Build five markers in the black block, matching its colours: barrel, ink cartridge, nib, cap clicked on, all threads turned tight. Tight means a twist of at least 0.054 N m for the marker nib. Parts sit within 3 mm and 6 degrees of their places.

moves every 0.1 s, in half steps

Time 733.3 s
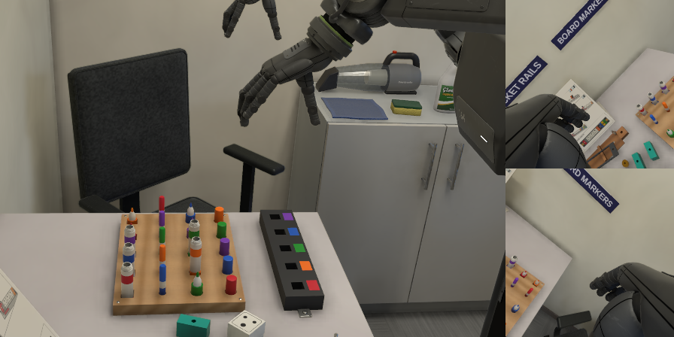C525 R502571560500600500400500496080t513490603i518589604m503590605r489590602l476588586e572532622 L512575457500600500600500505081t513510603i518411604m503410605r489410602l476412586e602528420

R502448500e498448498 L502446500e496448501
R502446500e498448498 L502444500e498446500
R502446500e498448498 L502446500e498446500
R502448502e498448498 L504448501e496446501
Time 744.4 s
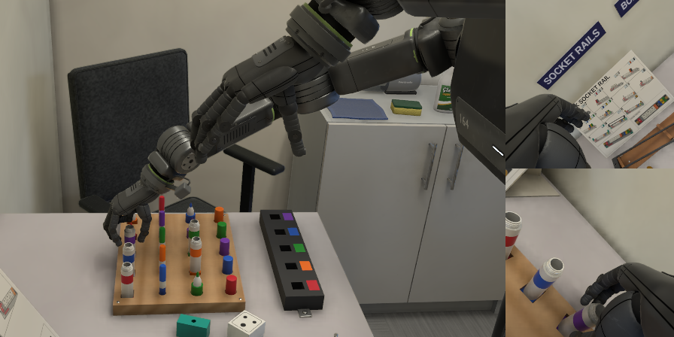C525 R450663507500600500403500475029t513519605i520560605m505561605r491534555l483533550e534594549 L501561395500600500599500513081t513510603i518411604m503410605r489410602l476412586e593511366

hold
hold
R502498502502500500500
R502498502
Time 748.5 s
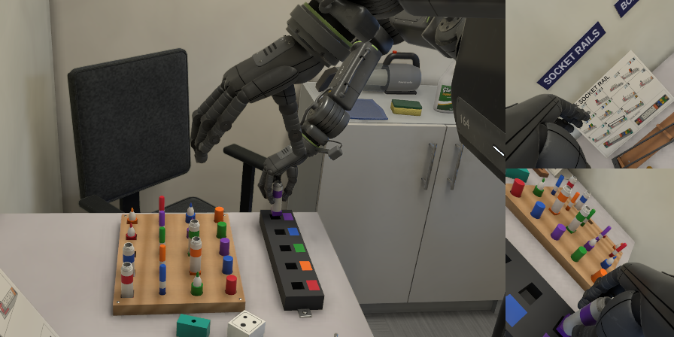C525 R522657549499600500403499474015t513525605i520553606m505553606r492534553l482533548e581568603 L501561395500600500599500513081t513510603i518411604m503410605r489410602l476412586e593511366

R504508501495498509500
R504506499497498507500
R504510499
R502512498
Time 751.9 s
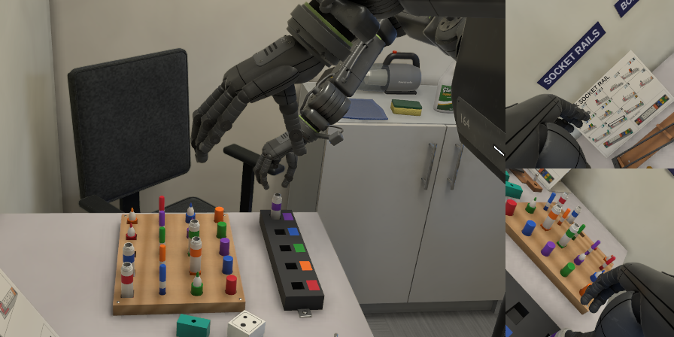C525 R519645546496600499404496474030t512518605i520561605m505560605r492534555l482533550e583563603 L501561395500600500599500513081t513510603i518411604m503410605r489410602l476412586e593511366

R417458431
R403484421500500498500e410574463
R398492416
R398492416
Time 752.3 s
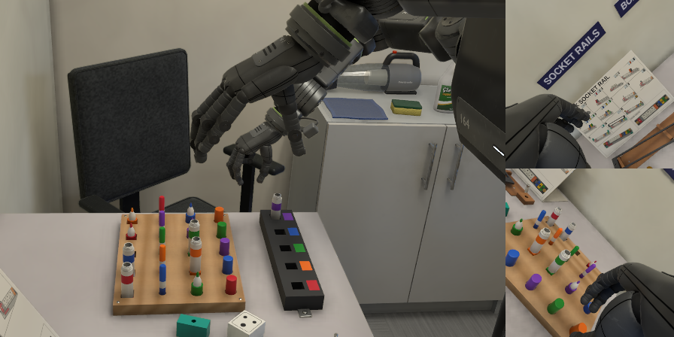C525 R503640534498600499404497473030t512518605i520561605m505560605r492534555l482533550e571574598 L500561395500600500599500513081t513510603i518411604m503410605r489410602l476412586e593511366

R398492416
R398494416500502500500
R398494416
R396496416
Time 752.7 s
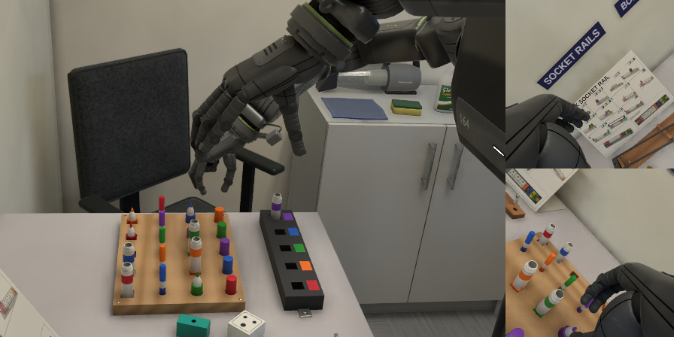C525 R486639519499600499403498474030t512518605i520561605m505560605r492534555l482533550e554583586 L501561395500600500599500513081t513510603i518411604m503410605r489410602l476412586e593511366

R396496416e412526404
R396494416502500502500e415516397
R399494418e420508392
R399502418
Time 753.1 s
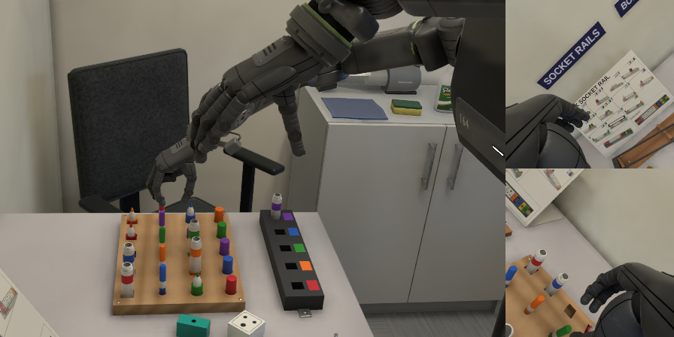C525 R468638505499600500404499474030t512518605i520561605m505560605r492534555l482533550e540587569 L501561395500600500599500513081t513510603i518411604m503410605r489410602l476412586e593511366

R403516423500502502500
R425550440
R448588460500502500500
R472614480
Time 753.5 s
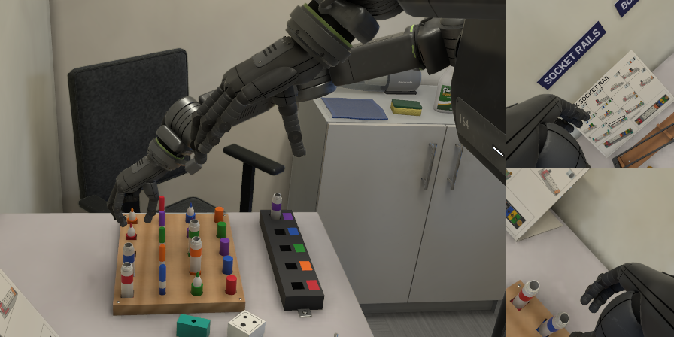C525 R454645493500600500403500474030t512518605i520561605m505560605r492534555l482533550e532590550 L501561395500600500599500513081t513510603i518411604m503410605r489410602l476412586e593511366

R486620492
R498600498
R500572502
R503540504
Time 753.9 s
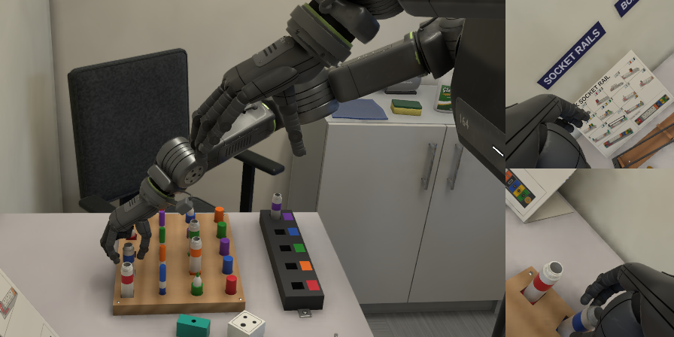C525 R452662491500600499403500474030t512518605i520561605m505560605r492534555l482533550e533596540 L501561395500600500599500513081t513510603i518411604m503410605r489410602l476412586e593511366

hold
R503506504
hold
hold
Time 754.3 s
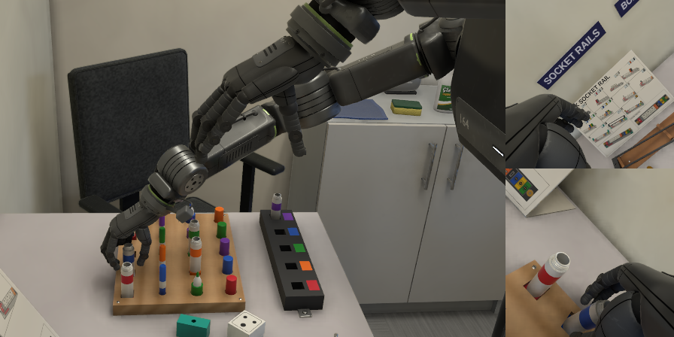C525 R452665492500600500403500474030t512518605i520561605m505560605r492534555l482533550e533597539 L501561395500600500599500513081t513510603i518411604m503410605r489410602l476412586e593511366

hold
Rt500506499i500496500m500496500
Rt500506499
Rt500505500i500496500m500496500
Rt500503500i500496500m500496500
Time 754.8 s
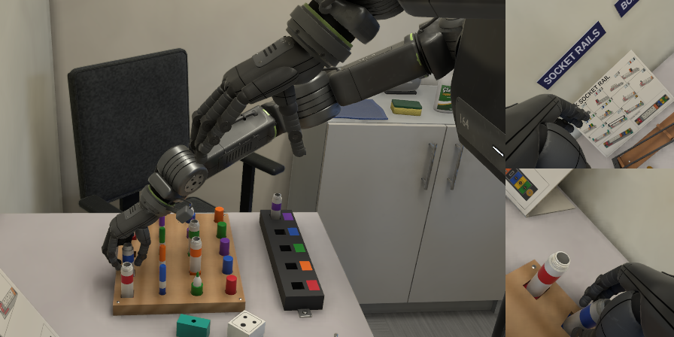C525 R452665492500600500403500474022t513523604i520557605m505557605r492534555l482533550e533597539 L501561395500600500599500513081t513510603i518411604m503410605r489410602l476412586e593511366

Rt500503500i500496500m500496500
Rt500503500i500496500m500496500
Rt500503500i500496500m500495500
Rt500498500i500496500m500501500
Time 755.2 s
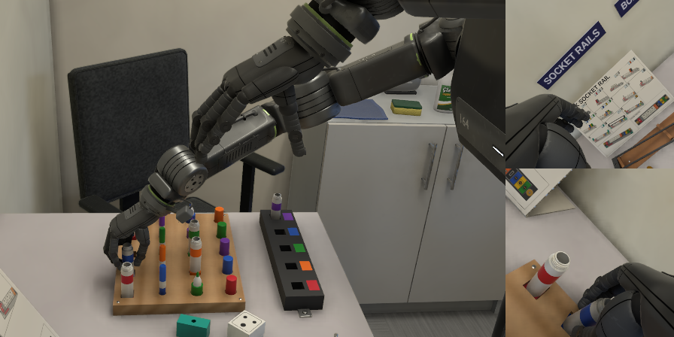C525 R452665492500600500403500474016t513525604i520553605m505553605r492534555l482533550e533597539 L501561395500600500599500513081t513510603i518411604m503410605r489410602l476412586e593511366

Rt500503499i499499500m500499499
Ri499501500r500500499l500500499
R504488501t501505499i499500500m500498500r500500498
R504472501l501500498
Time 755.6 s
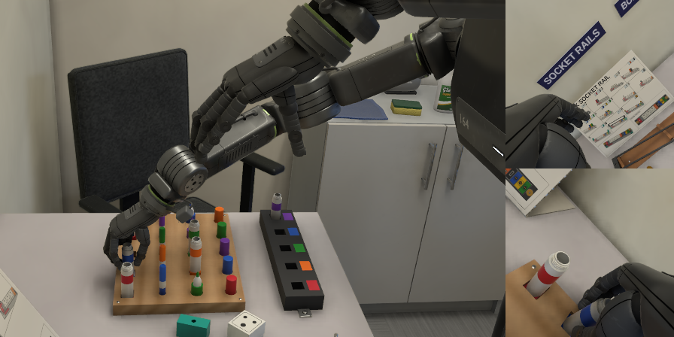C525 R452665492500600500403500474016t513525604i520553605m505553605r492534555l482533549e533597539 L501561395500600500599500513081t513510603i518411604m503410605r489410602l476412586e593511366

R507442503e491474528
R509410507t500503499i500498499m500498499r500501499
R520386511
R536376520
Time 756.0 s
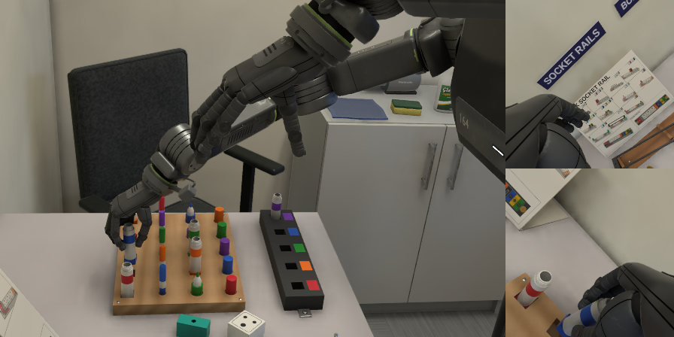C525 R452655492499600500403499475015t513525604i520553605m505553605r492534553l482533548e532592547 L501561395500600500599500513081t513510603i518411604m503410605r489410602l476412586e593511366

R558390533
R585420548
R606456559e547482606
R619486567e559486605
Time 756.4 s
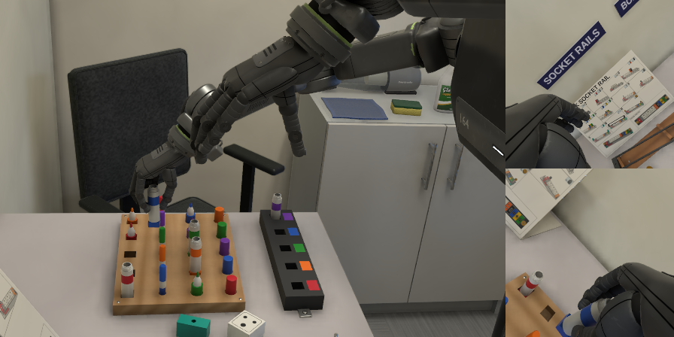C525 R462638498499600500403499475015t513525604i520553605m505553605r492534553l483533548e537587564 L501561395500600500599500513081t513510603i518411604m503410605r489410602l476412586e593511366

R623502568
R626510570
R625512568
R625512568
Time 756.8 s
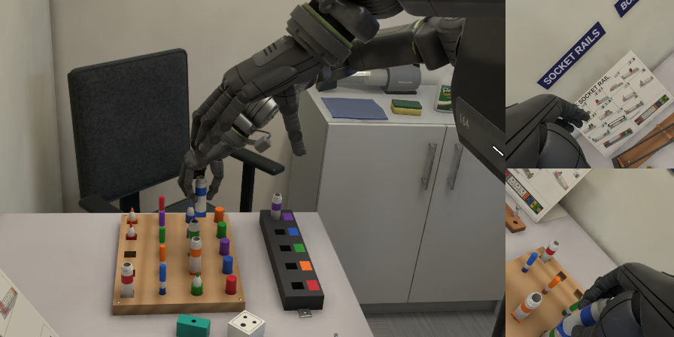C525 R485638511499600500403499475015t513525604i520553605m505553605r492534553l483533548e549585581 L501561395500600500599500513081t513510603i518411604m503410605r489410602l476412586e593511366

R623510568t499503500i500499500
R624510570
R623516568
R623524566
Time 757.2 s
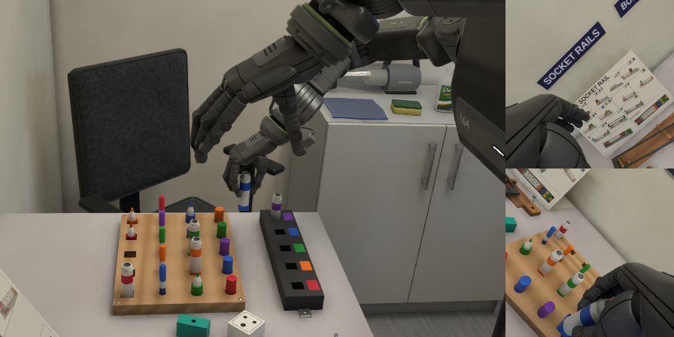C525 R506640523499600500403499475015t512525605i520553605m505553605r492534553l483533548e565580594 L501561395500600500599500513081t513510603i518411604m503410605r489410602l476412586e593511366

R610544560
R592570549
R565582533
R536574518
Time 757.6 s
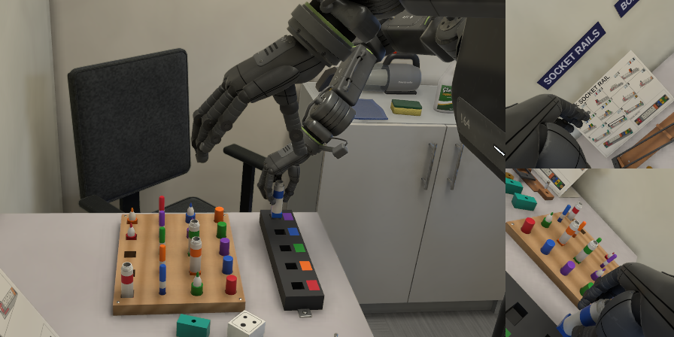C525 R522650532499600500403499475015t512525605i520553605m505553605r492534553l483533548e576575600 L501561395500600500599500513081t513510603i518411604m503410605r489410602l476412586e593511366

R517552507
hold
R504510501
hold
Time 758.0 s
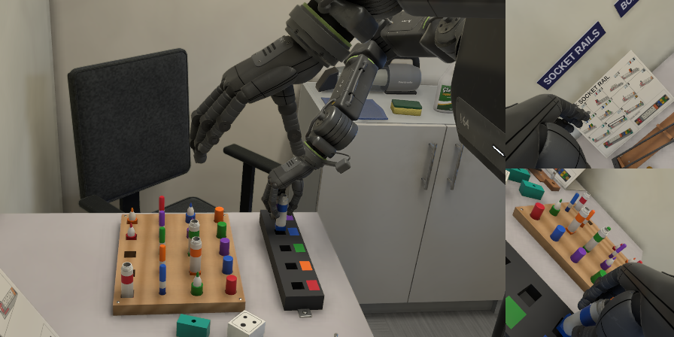C525 R524657533500600500403500474015t512525605i520553605m505553605r492534553l483533548e576577599 L501561395500600500599500513081t513510603i518411604m503410605r489410602l476412586e593511366

hold
hold
R502502500500494502500
R502504500500488502500
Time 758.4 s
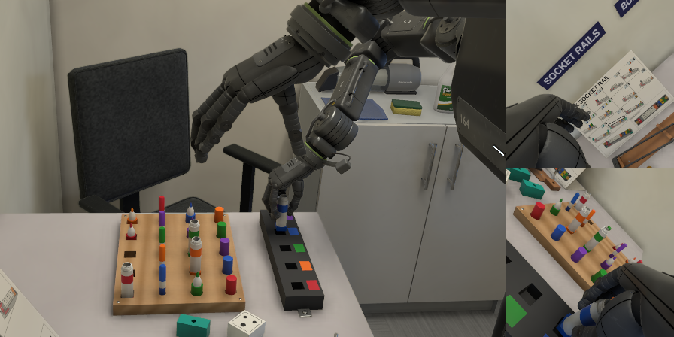C525 R524657533500600500403500474015t512525605i520553605m505553605r492534553l483533548e576577599 L501561395500600500599500513081t513510603i518411604m503410605r489410602l476412586e593511366

R504506501502488502500
R502506500
R502510500
R502512500
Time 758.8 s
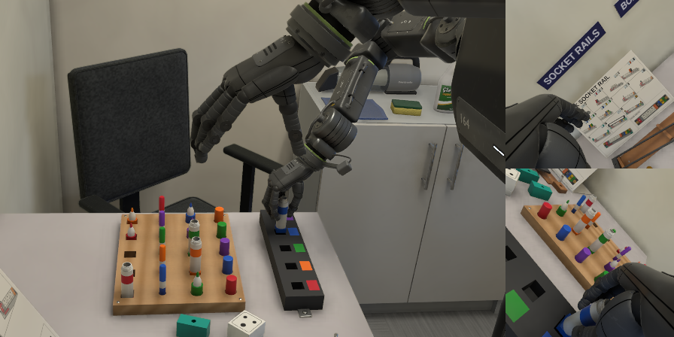C525 R524658533499600501405499469015t512525605i520553605m505553605r492534553l483533548e576578599 L501561395500600500599500513081t513510603i518411604m503410605r489410602l476412586e593511366

R502510500
hold
hold
hold
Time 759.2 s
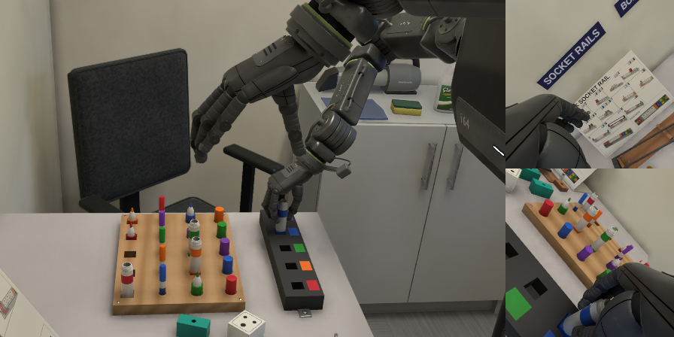C525 R524660533499600501405499469015t512525605i520553605m505553605r492534553l483533548e576578599 L501561395500600500599500513081t513510603i518411604m503410605r489410602l476412586e593511366

R502512500e491502497
R502526500
R502530500
R502522502
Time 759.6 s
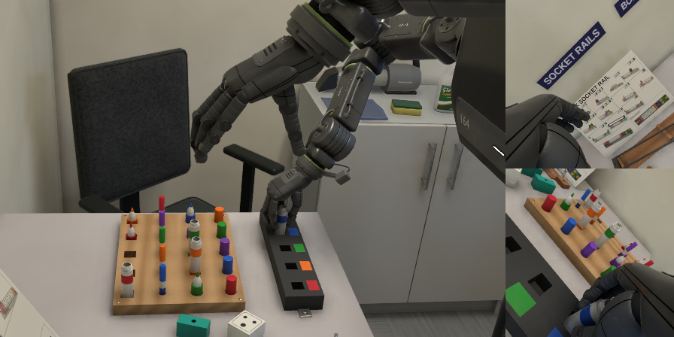C525 R524663533499600501405499469015t512525605i520553605m505553605r492534553l483533548e575580598 L501561395500600500599500513081t513510603i518411604m503410605r489410602l476412586e593511366

R502512500t500501500i500499500m500499500
Rt500499500i500501500m500501500
R502500500t500499500i500502500m500502500
Rt500498500i500503500m500502500
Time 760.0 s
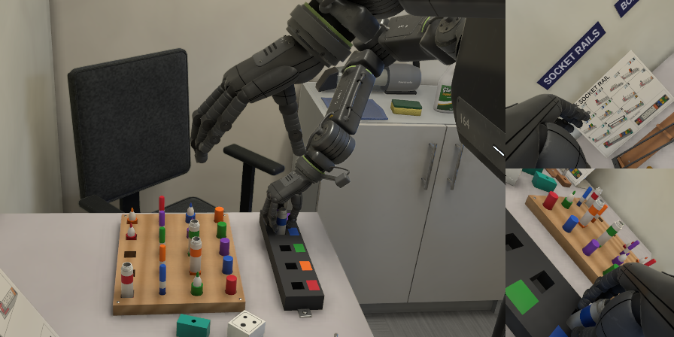C525 R524665533499600501405499469018t512524605i520554605m505554605r492534553l483533548e575581598 L501561395500600500599500513081t513510603i518411604m503410605r489410602l476412586e593511366

Rt500497500i500503500m500503500
Rt500494500i500506500m500506500r500500501l500500501
Rt500496500m500505500
Rr500500502
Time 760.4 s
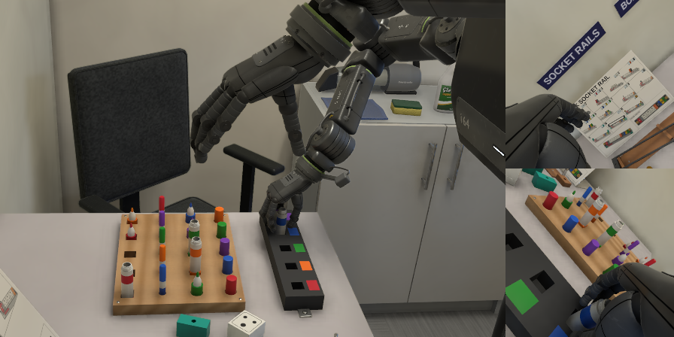C525 R524665533499600501405499469028t512519605i520559605m505559605r492534553l482533548e575581598 L501561395500600500599500513081t513510603i518411604m503410605r489410602l476412586e593511366

Rl500500501
Rl500500501
Rr500499501l500500501
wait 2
R502484500
R502464500
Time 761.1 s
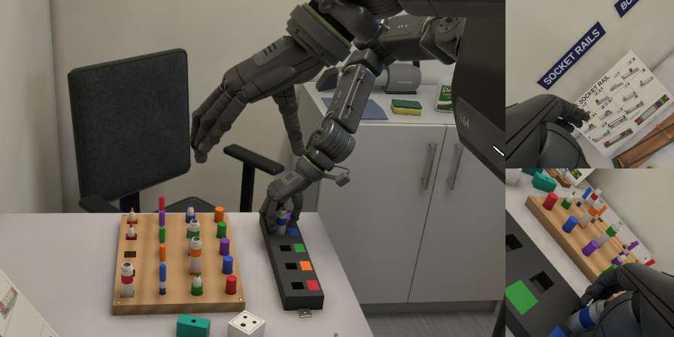C525 R524664533499600501405499469029t512518605i520560605m505560605r492533555l482533550e575580598 L501561395500600500599500513081t513510603i518411604m503410605r489410602l476412586e593511366

R500432498498502500500
R497404496
R491384495500502500500
R482378491500502500500
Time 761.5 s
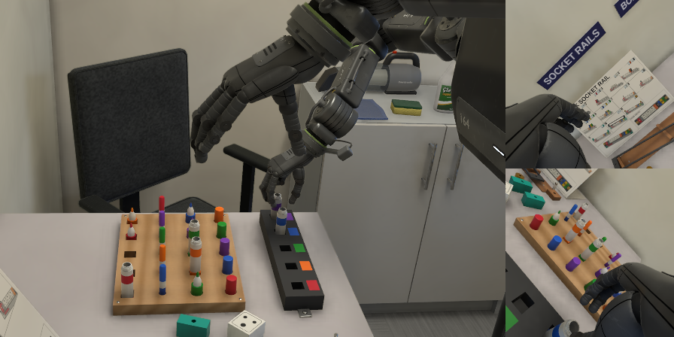C525 R523650533499600500405499470029t512518605i520560605m505560605r492533555l482533550e577573601 L501561395500600500599500513081t513510603i518411604m503410605r489410602l476412586e593511366

R458398479
R431424465500502498500
R407456453
R391480446500502500500
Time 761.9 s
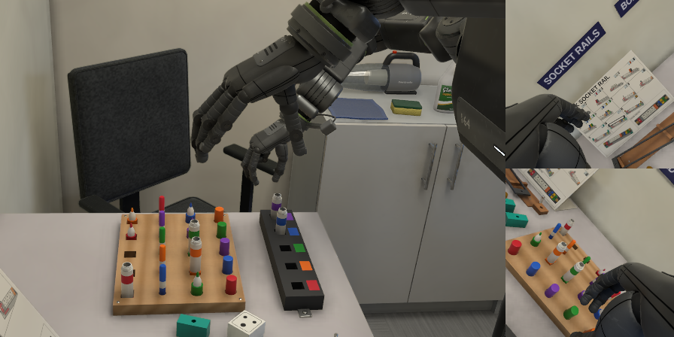C525 R511635527500600500404500471029t512518605i520560605m505560605r492533555l482533550e571573599 L501561395500600500599500513081t513510603i518411604m503410605r489410602l476412586e593511366

R385494443500502500500e407552441
R385500443e407546433
R387508444500502502500e410538428
R393522447500504502500e422540426
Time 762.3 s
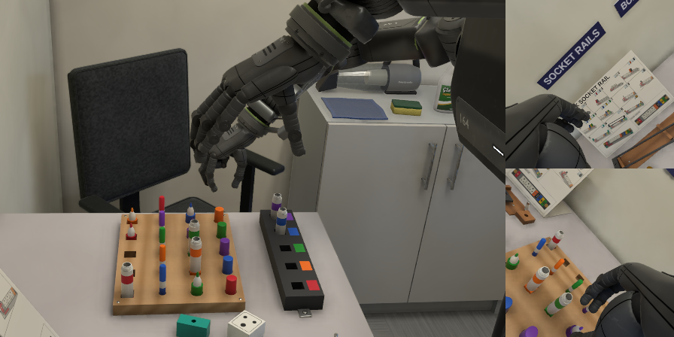C525 R493635518500600500404500472029t512518605i520560605m505560605r492533555l482533550e556581588 L501561395500600500599500513081t513510603i518411604m503410605r489410602l476412586e593511366

R416556460
R442590471
R469616485500502502500
R487620494
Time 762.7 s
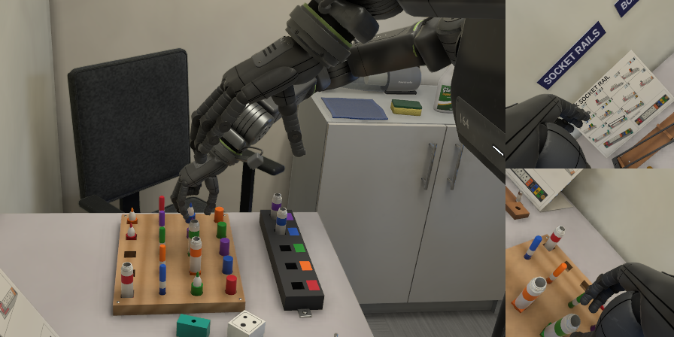C525 R480650511501600500404501473029t512518605i520560605m505560605r492533555l482533550e548589577 L501561395500600500599500513081t513510603i518411604m503410605r489410602l476412586e593511366

R498598498500502502500
R502572502500502502500
R504540501
R502518502
